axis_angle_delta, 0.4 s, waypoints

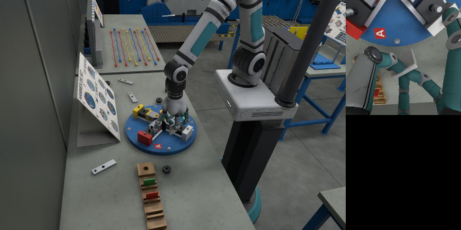R 418 191 152, -4 6 -100, -63 78 7, 7, tips 0 -11 133, 89 -29 145, 6 10 133, -6 10 132, -90 -29 145. Base. Camera 602 956 835, -17 -76 -62, -98 16 8

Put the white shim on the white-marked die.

position: -3.2 -8.8 -0.4; rotation: -0.06 0.00 1.00 9.8; gripper: 0.0; thumb: 0.0 1.7 -1.5; index: 0.0 0.0 0.0; middle: -0.8 -1.5 -1.4; ring: 0.7 -1.5 -1.3; little: 0.0 0.0 0.0
base: 0.0 0.0 0.0
